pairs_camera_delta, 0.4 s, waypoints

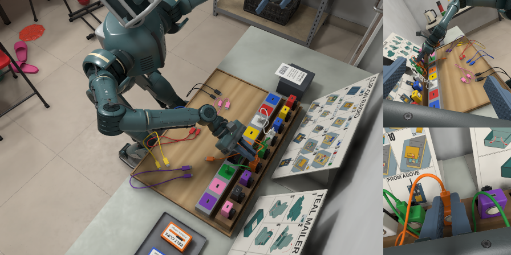R 204 94 1090, 76 65 10, -54 70 -46, 12. L 298 -455 1229, -58 77 -28, -56 -13 82, 110. Base. Camera 1081, 0 -55 -84

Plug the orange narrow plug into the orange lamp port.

R: position x=+1 y=+1 z=+1 rotation rx=+0.8 ry=-1.2 rz=+0.8 grip=-11 | L: position x=+1 y=+1 z=+0 rotation rx=+0.0 ry=-0.2 rz=+0.1 | base forward=+0 left=+0 turn_left=+0.0
